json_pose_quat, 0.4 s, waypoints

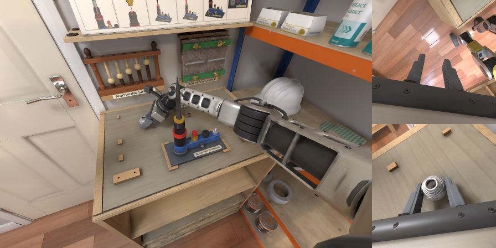R 612 50 37, 18 69 -70, 97 -26 0, 42. L 311 309 239, 0 0 -100, -71 -70 0, 35. Base. Head -13 44. Camera 120 -18 471, 70 -16 -69, -23 -97 0
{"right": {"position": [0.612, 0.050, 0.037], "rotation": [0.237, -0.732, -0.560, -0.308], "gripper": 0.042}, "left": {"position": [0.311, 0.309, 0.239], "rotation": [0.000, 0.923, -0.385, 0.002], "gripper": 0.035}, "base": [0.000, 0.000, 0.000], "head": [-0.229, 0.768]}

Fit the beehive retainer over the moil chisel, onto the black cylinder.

{"right": {"position": [0.569, 0.021, 0.190], "rotation": [0.279, -0.651, -0.650, -0.276], "gripper": 0.031}, "left": {"position": [0.310, 0.309, 0.239]}}
